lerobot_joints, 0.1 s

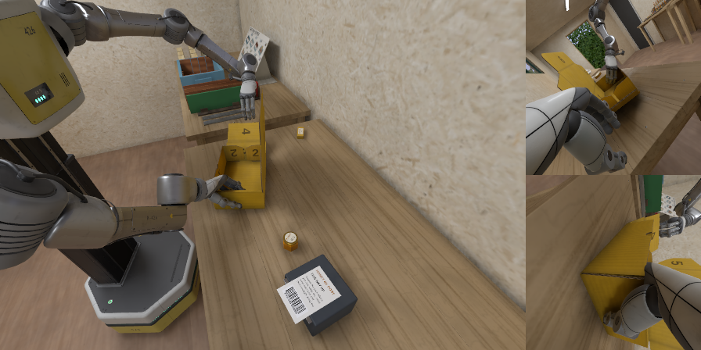R joints 64 50 -114 98 -38 -28 62, 608 -124 29, 71 -10 -70, 7 100 -7, 3, tips 17 42 133, 25 62 134, 5 62 134, -12 62 131. L joints 58 62 -97 60 -12 63 55, 624 343 93, 5 -26 -96, 2 97 -26, 36, tips 14 -23 134, 25 -75 136, 6 -75 135, -11 -75 132. Torso joints 823. Base. Camera 718 -643 614, -4 74 -67, 100 0 -6
{"right_j1.pos": 63.8, "right_j2.pos": 50.1, "right_j3.pos": -113.6, "right_j4.pos": 98.2, "right_j5.pos": -37.8, "right_j6.pos": -28.5, "right_j7.pos": 62.3, "right_grip.pos": 3, "right_thumb_x.pos": 17.3, "right_thumb_y.pos": 42.4, "right_thumb_z.pos": 133.2, "right_index_x.pos": 24.6, "right_index_y.pos": 62.0, "right_index_z.pos": 133.8, "right_middle_x.pos": 5.4, "right_middle_y.pos": 62.1, "right_middle_z.pos": 134.4, "right_ring_x.pos": -11.7, "right_ring_y.pos": 61.8, "right_ring_z.pos": 130.9, "left_j1.pos": 58.1, "left_j2.pos": 62.5, "left_j3.pos": -96.6, "left_j4.pos": 59.6, "left_j5.pos": -12.4, "left_j6.pos": 62.8, "left_j7.pos": 55.5, "left_grip.pos": 35, "left_thumb_x.pos": 14.0, "left_thumb_y.pos": -22.8, "left_thumb_z.pos": 134.0, "left_index_x.pos": 24.9, "left_index_y.pos": -75.5, "left_index_z.pos": 135.5, "left_middle_x.pos": 6.2, "left_middle_y.pos": -74.9, "left_middle_z.pos": 135.4, "left_ring_x.pos": -11.3, "left_ring_y.pos": -75.2, "left_ring_z.pos": 131.6, "t1.pos": 823.1, "forward.pos": 0.0, "left.pos": 0.0, "turn_left.pos": 0.0}

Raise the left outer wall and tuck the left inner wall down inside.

{"right_j1.pos": 62.7, "right_j2.pos": 49.6, "right_j3.pos": -113.3, "right_j4.pos": 97.6, "right_j5.pos": -39.2, "right_j6.pos": -29.8, "right_j7.pos": 62.1, "right_grip.pos": 0, "right_thumb_x.pos": 19.3, "right_thumb_y.pos": 76.3, "right_thumb_z.pos": 115.2, "right_index_x.pos": 22.5, "right_index_y.pos": 47.9, "right_index_z.pos": 127.6, "right_middle_x.pos": 5.9, "right_middle_y.pos": 52.4, "right_middle_z.pos": 129.4, "right_ring_x.pos": -11.2, "right_ring_y.pos": 57.3, "right_ring_z.pos": 129.0, "left_j1.pos": 57.8, "left_j2.pos": 62.6, "left_j3.pos": -96.2, "left_j4.pos": 60.6, "left_j5.pos": -12.4, "left_j6.pos": 61.8, "left_j7.pos": 55.2, "left_grip.pos": 25, "left_thumb_x.pos": 13.9, "left_thumb_y.pos": -27.7, "left_thumb_z.pos": 133.5, "left_index_x.pos": 24.4, "left_index_y.pos": -71.1, "left_index_z.pos": 135.0, "left_middle_x.pos": 6.1, "left_middle_y.pos": -72.2, "left_middle_z.pos": 134.9, "left_ring_x.pos": -11.4, "left_ring_y.pos": -74.8, "left_ring_z.pos": 131.7, "t1.pos": 822.6, "forward.pos": 0.0, "left.pos": 0.0, "turn_left.pos": 0.0}
